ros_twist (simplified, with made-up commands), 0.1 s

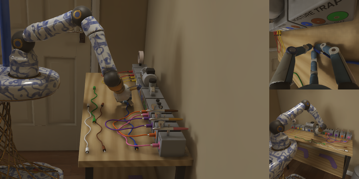R 600 -72 24, 40 61 -68, -39 -56 -73, 12, tips 0 -15 146, 12 5 146, -12 6 147. Base. Camera 421 -1585 660, 13 93 -35, 99 -11 6

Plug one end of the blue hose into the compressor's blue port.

twist: {linear: {x: -0.038, y: -0.082, z: 0.068}, angular: {x: 0.08, y: -0.08, z: 0.25}}
gripper: {position: 0.015}
thumb: {thumb_x: 0.000, thumb_y: 0.000, thumb_z: 0.000}
index: {index_x: 0.004, index_y: 0.015, index_z: -0.002}
middle: {middle_x: 0.000, middle_y: 0.000, middle_z: 0.000}
cmd_vel: {linear: {x: 0.000, y: 0.000}, angular: {z: 0.00}}
